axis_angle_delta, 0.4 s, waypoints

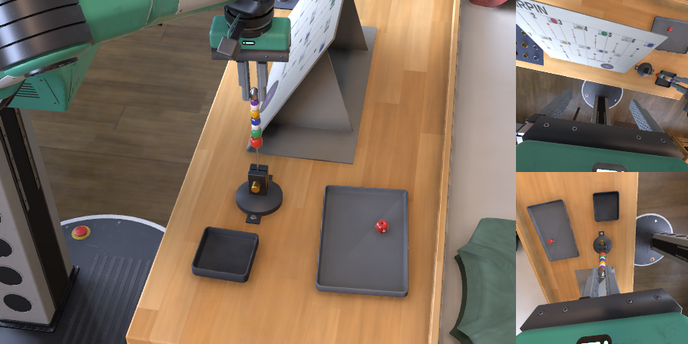R 456 -163 1085, 1 0 -100, -100 -5 -1, 13. L 420 80 1219, 0 0 -100, 0 -100 0, 110. Camera 653 -1160 1901, -14 70 -70, 99 16 -3

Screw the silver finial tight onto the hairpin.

right position: 0.0 0.1 0.1; rotation: 0.00 0.01 -1.00 6.0; gripper: 0.0
left position: 0.0 0.0 0.0; rotation: -0.59 -0.80 0.07 0.1
